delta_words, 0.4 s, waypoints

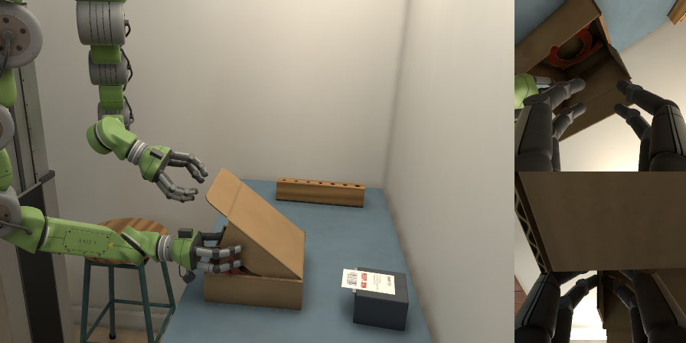R -29 541 939, 98 -5 -17, 17 -5 98, 0, tips 19 -8 146, 18 5 146, -18 7 146, -18 -7 146. L -144 451 1120, 88 46 -9, 34 -51 79, 40, tips 18 28 147, 18 -28 147, -18 -28 147, -18 28 147. Base. Camera 670, 1 35 94, 100 -3 0

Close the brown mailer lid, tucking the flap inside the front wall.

R right 0 tipaway 0t500512494i499489495m500483492r500515493 L right 4 up 61 near 23 tipaway 18 cw 12 tipleft 14 open 1t500500500i500500500m500500500r500500500 B500500500
